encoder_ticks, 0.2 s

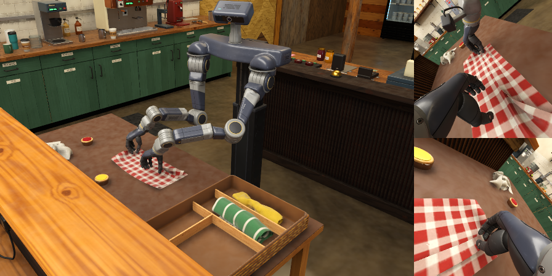R joints -23 14 27 93 -31 -78 42, 501 -277 25, 0 0 -100, 68 -73 0, 8, tips 15 35 124, 21 61 125, 4 57 125, -13 55 122, -28 59 109. L joints 6 57 -60 46 81 -66 -65, 555 -42 42, 0 -2 -100, 0 100 -2, 55, tips 15 -12 124, 21 -82 125, 4 -82 125, -12 -82 122, -28 -84 109. Torso joints 649. Base. Camera 1497 1201 964, -65 -62 -44, -69 72 0
1782,2207,2353,3108,1695,1166,2524,8,15,35,124,21,61,125,4,57,125,-13,55,122,-28,59,109,2112,2698,1362,2570,2973,1292,1304,55,15,-12,124,21,-82,125,4,-82,125,-12,-82,122,-28,-84,109,649,0,0,2048

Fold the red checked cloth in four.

1782,2207,2353,3108,1695,1166,2524,0,15,40,124,21,57,125,4,52,125,-13,49,121,-28,54,109,2112,2698,1362,2570,2973,1292,1303,55,15,-12,124,21,-82,125,4,-82,125,-12,-82,122,-28,-85,109,649,0,0,2048
